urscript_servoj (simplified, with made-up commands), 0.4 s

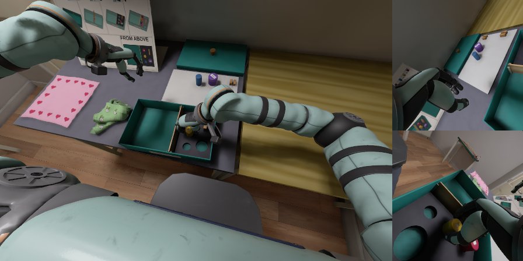R joints 72 26 -66 113 83 -74 25, 347 107 47, 1 1 -100, -3 100 1, 33, tips 12 16 104, 18 62 105, 3 62 106. L joints 31 98 -13 128 100 -67 48, 458 307 172, 0 1 -100, -94 35 1, 20, tips 13 -23 104, 18 -55 105, 4 -55 105. Torso joints 178. Base. Head 13 54. Camera 168 18 490, 38 13 -91, 22 -97 -5
right: servoj([1.2561, 0.4458, -1.1470, 1.9804, 1.4546, -1.2981, 0.4403])
right: rq_move(150)
right: set_thumb([0.012, 0.016, 0.104])
right: set_index([0.018, 0.062, 0.105])
right: set_middle([0.003, 0.062, 0.106])
left: servoj([0.5482, 1.7049, -0.2238, 2.2335, 1.7409, -1.1607, 0.8416])
left: rq_move(193)
left: set_thumb([0.013, -0.023, 0.104])
left: set_index([0.018, -0.055, 0.105])
left: set_middle([0.004, -0.055, 0.105])
set_torso([0.178])
set_base([0.000, 0.000, 0.0000])
set_head([0.2272, 0.9476])

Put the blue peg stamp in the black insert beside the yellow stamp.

right: servoj([1.3078, 0.4561, -1.1256, 1.9942, 1.5097, -1.3190, 0.4704])
right: rq_move(149)
right: set_middle([0.003, 0.063, 0.106])
left: set_thumb([0.013, -0.022, 0.105])
set_base([0.000, 0.000, 0.0001])
